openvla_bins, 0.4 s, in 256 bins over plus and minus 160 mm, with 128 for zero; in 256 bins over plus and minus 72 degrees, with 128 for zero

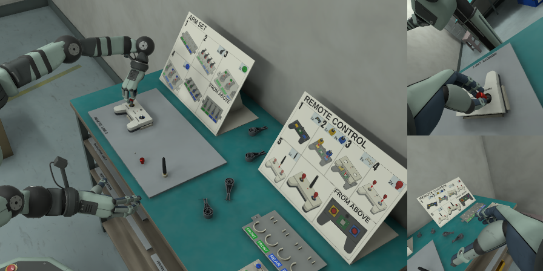R -199 132 1114, 42 -23 88, 85 43 -29, 81, tips 13 -10 103, 18 89 104, 3 90 105, -11 90 102. L -266 -134 1719, 0 75 66, 47 -58 67, 9, tips 13 -28 105, 21 -49 106, 5 -50 105, -8 -35 51. Base. Camera 1099, 0 -75 -66

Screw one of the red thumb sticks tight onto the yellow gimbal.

128 128 128 128 128 128 255 128 128 128 128 128 128 128 128 128 128 128 128 127 128 128 128 131 131 30 127 133 129 129 123 129 128 125 128 128 128 128 128 128 128
